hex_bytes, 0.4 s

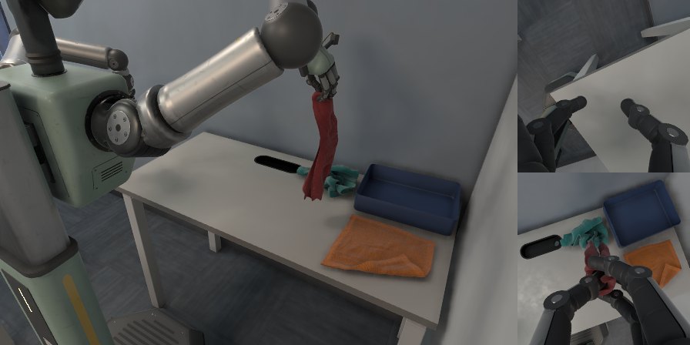R 184 312 945, 36 89 28, 68 -5 -73, 0, tips 0 -4 143, 23 -8 142, 0 13 150, -23 -5 143. L -503 591 1243, 0 100 0, 88 0 47, 42, tips 0 31 145, 23 -103 129, 0 -29 147, -23 -103 129. Base. Camera 726, -1 52 85, 100 1 0

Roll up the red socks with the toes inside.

76A7658CC7EE7A67F2FFF800800800800800800800800800800800800800800800800800800AA8800800800800800800800800800800800800800800800
